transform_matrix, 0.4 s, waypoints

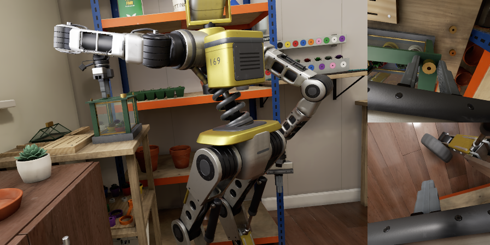R -24 -270 528, -8 11 -99, 64 77 3, 0. L 500 241 1006, 0 0 -100, 76 -65 0, 32. Base. Camera -625 618 1033, 81 -57 -17, -59 -80 -10
right matrix: -0.767 0.637 -0.085 -0.024 0.627 0.770 0.113 -0.270 0.138 0.034 -0.990 0.528; gripper: 0.000
left matrix: 0.650 0.760 0.003 0.500 0.760 -0.650 0.001 0.241 0.003 0.002 -1.000 1.006; gripper: 0.032
base: 0.000 0.000 0.000

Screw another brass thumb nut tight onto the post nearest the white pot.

right matrix: -0.766 0.637 -0.085 -0.024 0.627 0.770 0.113 -0.270 0.138 0.033 -0.990 0.528
left matrix: 0.320 0.947 0.001 0.500 0.947 -0.320 0.003 0.239 0.003 0.000 -1.000 1.025
